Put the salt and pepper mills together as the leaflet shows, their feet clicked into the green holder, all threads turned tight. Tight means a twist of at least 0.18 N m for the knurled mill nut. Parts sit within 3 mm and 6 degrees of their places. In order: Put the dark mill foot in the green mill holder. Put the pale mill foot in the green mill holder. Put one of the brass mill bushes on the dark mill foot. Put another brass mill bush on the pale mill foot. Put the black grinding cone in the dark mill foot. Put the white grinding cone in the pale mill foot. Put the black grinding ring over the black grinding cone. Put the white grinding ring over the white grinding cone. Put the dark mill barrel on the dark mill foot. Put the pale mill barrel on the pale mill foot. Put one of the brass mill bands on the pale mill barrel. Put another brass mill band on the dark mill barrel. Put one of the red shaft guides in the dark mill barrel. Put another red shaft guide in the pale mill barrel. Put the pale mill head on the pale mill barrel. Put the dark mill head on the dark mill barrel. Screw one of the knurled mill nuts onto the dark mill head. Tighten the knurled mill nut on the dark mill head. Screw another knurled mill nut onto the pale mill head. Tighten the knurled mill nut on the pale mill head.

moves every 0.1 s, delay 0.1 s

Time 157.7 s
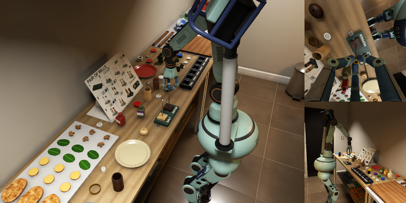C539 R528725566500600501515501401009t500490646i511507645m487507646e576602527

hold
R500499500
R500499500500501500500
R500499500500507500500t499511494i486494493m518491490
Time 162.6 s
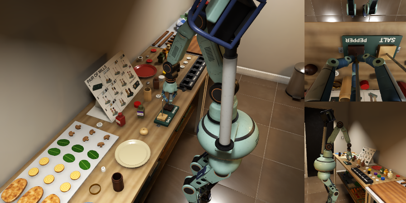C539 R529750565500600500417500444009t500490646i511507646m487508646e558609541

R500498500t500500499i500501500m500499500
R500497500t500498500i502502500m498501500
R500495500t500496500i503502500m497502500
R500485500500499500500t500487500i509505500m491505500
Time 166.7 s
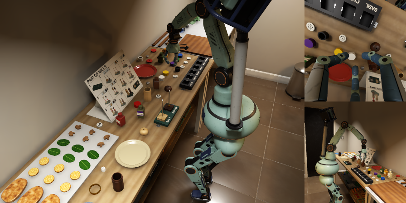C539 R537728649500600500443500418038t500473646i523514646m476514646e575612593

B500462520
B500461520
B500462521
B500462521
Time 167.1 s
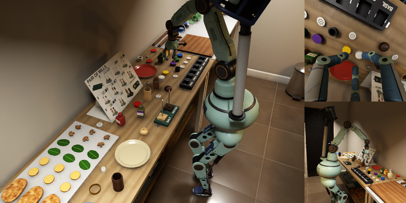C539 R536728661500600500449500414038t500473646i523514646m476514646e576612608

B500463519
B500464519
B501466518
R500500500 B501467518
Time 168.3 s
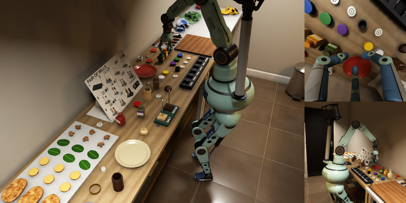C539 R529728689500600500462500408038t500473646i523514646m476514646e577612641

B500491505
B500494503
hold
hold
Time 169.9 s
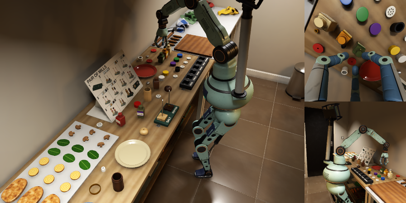C539 R521734725501600499477500403038t500473646i523514646m476514646e566632667

R490508546501494501500
R492507537501495500500
R495505526501497500500
R497502514
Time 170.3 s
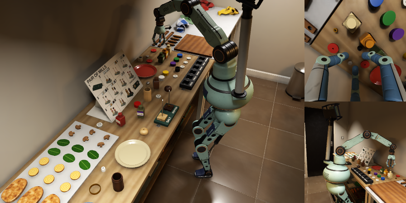C539 R517737743501600500485500401038t500473646i523514646m476514646e563646678

R499500504500499501500
hold
hold
hold
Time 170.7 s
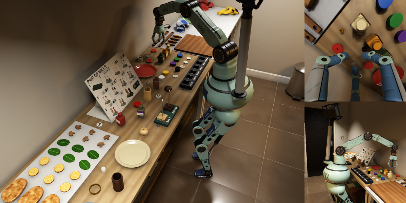C539 R516737745500600500486500401038t500473646i523514646m476514646e564646678

R503503506501510500500
R507505514501521500500
R511507520500530500500
R513509524500536500500
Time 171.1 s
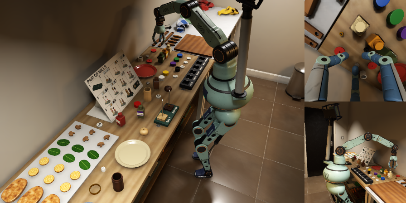C539 R518739749500600501465501406038t500473646i523514646m476514646e565650682

R513511524500538500500
R513513524500539500500
R511517522500539500500
R509520519500537500500
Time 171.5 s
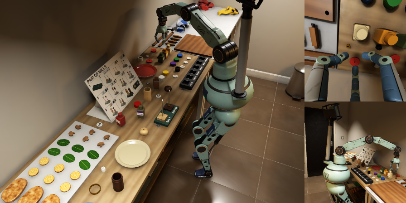C539 R524744760500600500419500441038t500473646i523514646m476514646e566659689

R506519512500531500500
R503514505500522500500
R501508501500512500500
R500503500
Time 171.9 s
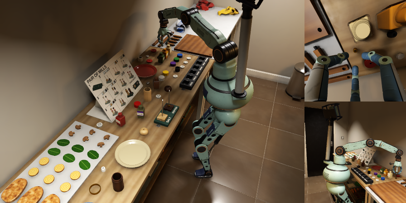C539 R526751764501600500402501479038t500473646i523514646m476514646e567666691

hold
hold
hold
R500509499t500504500i497498500m504498500
R500519499500500501500
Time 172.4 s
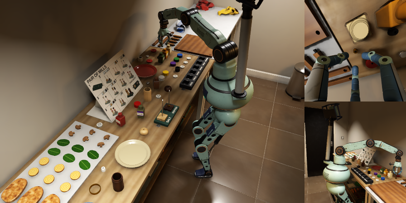C539 R526752764500600500402500479038t500473646i523514646m476514646e567666692

R500525500i497498500m504498500
R500526501t500504500i497498500m504497500
R499521500i497498500m504497500
R500514500t500504500i497498500
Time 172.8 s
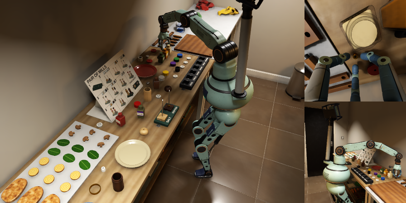C539 R526763764500600500402500479028t500478646i519511646m481511646e566672693

R500507500t500504500i496498500m504498500
Ri496498500m504498500
Rt500504500m504498500
Ri496498500m504498500
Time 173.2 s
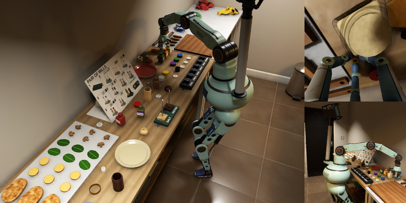C539 R526765764500600500402500479019t500483646i516509646m485509646e566672693

Rt500504500i496498500m504498500
Rt500504500m504498500
Ri496498500m502499500
Rt500503498i495497497m506497497
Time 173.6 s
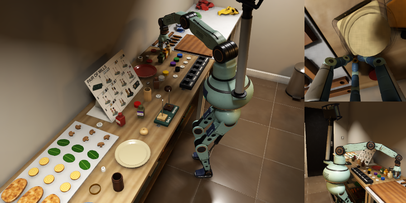C539 R526765764499600500402500479013t500486647i513508647m488507647e566672693

Rt500507496i489493493m512493493
R500500500t500511493i484491489m517490489
R500487500t500511494i485492491m516491490
R500471499500499500500i486493492
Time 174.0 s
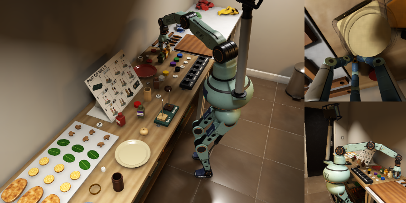C539 R526763764500600500402500479010t500487645i511506645m489506646e566671693

R500457497501498500500
R500451492500498500500
R499456479500497500500
R499464464500497499500
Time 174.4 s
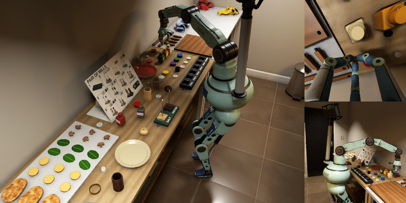C539 R526744759499600501403499476010t500487645i511506645m489507646e568655687

R498477453499498499500
R498488448499498500500
R498494447500497500500
R498495446i486494493m516491490
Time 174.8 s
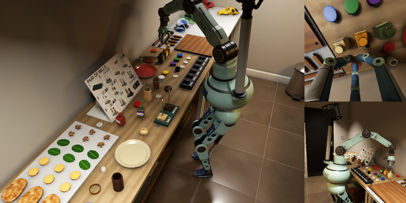C539 R525737737499600501404500472010t500487645i511506645m489507646e568635672

R497495445499498499500
R497495446499497499500
R498495446499497500500
R498494446499497500500
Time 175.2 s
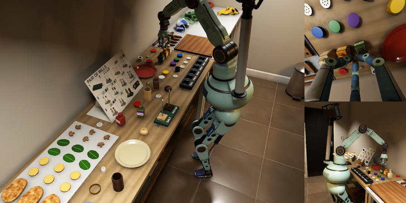C539 R524735713499600501405500468010t500487645i511506646m489507646e570623657

R498494446499497500500
R497495446
R497495446499498500500
R497495445499497499500
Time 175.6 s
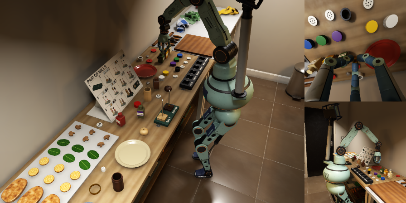C539 R523732689499600501406500465010t500487645i511506646m489507646e573615644

R498495445499497499500i485495492m515490490
R498495446499497500500
R497495445
R497495446499498500500
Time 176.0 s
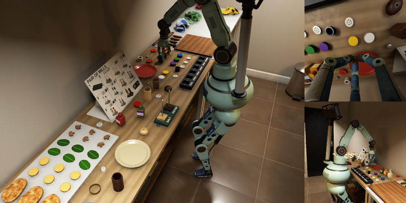C539 R523730665500600501408500461010t500487645i511507646m488506646e578609632

R497495445499497500500
R497495445499497500500i487492492m517492490
R498495446499497500500
R498494445
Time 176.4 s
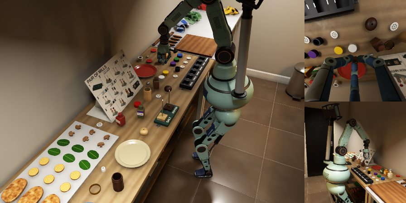C539 R522728641499600501410500457010t500487645i510508645m488505646e583606623

R497494445499498500500i488491492m518494490
R497495444499497499500
R497495445499497500500
R496495446499497500500
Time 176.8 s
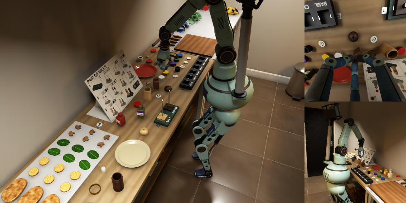C539 R521726617500600502411500454010t500487645i511507646m488506646e585605616

R497495444
R497495445498498500500
R497495446498497500500
R497495444499497500500
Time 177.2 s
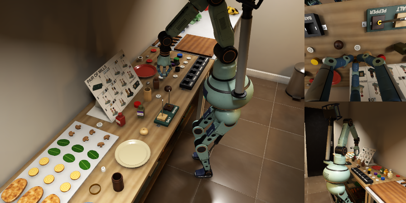C539 R520724593499600501413500451010t500487645i512506646m489507646e584605611

R497495445499497500500
R497495446499497499500
R497495445499498499500
R497496444499498500500
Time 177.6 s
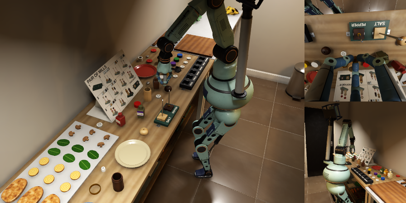C539 R520721569500600501415501447010t500487645i512506646m489507646e580608603

R497497446499497500500i485495492m516490489
R498499448499497500500
R498504459499498500500
R498509474
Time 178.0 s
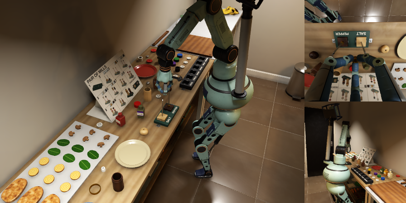C539 R519721547500600501417500444010t500487645i511507646m489506646e575612593

R499507488499499500500
hold
R500500500
hold
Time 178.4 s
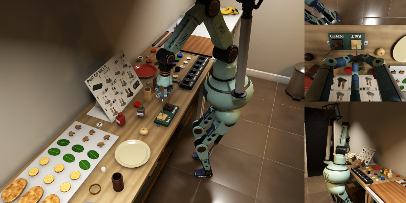C539 R518723544500600500418500443010t500487645i511507646m489506646e574613591

hold
R499500500
R497500500
R496500500
R495500499
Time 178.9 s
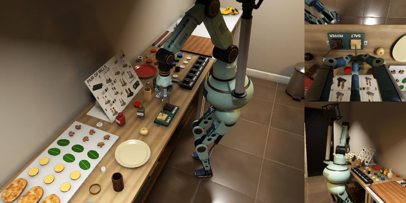C539 R517723544500600500418500443010t500487645i511507646m489506646e573614591

R496501499
R498503500
R500504500
R500504500
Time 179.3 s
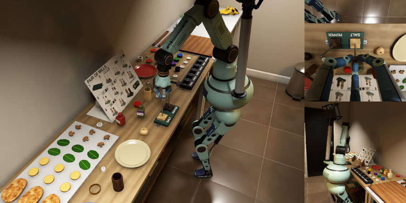C539 R516724543500600500418500443010t500487645i511507646m489506646e572615590

R500504500
R500505500
R500504500
hold
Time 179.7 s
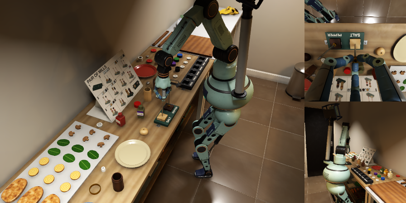C539 R516726543500600500418500443010t500487645i511507646m489506646e572615589

hold
hold
R500509500
R500519500
R500527500
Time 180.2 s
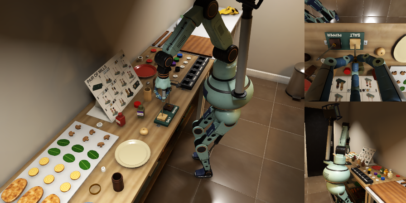C539 R516729543500600500418500443010t500487645i511507646m489506646e570617588

R500531500
R500534500
R500534500
R500527500
